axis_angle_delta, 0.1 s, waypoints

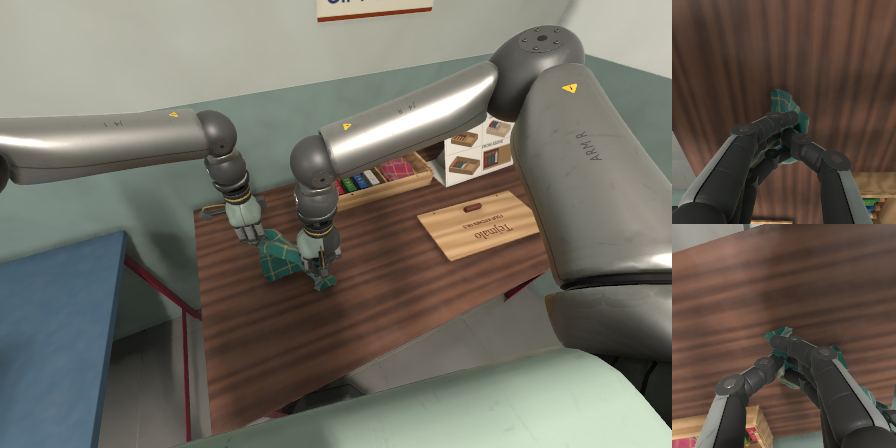R 438 -42 1012, 1 2 -100, -4 100 2, 0, tips 0 -8 144, 23 -6 143, 0 8 149, -23 5 145. L 570 117 1003, -1 0 -100, 100 6 -1, 0, tips 0 6 144, 23 6 143, 0 -10 148, -23 6 144. Base. Head -12 50. Camera 131 -16 1535, 63 -13 -77, -21 -98 0

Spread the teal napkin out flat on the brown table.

right position: 3.4 -2.7 3.3; rotation: -0.02 0.01 1.00 11.5; thumb: 0.0 1.2 -0.6; index: 0.0 0.0 0.0; middle: 0.0 -1.4 -0.6; ring: 0.0 0.0 -0.1
left position: 0.4 0.2 3.5; rotation: 0.03 -0.01 1.00 11.9; thumb: 0.0 -1.0 -0.6; index: 0.0 0.1 -0.1; middle: 0.0 1.2 -0.5; ring: 0.0 0.1 -0.1
base: 0.0 0.0 0.0
head: 0.5 -0.5
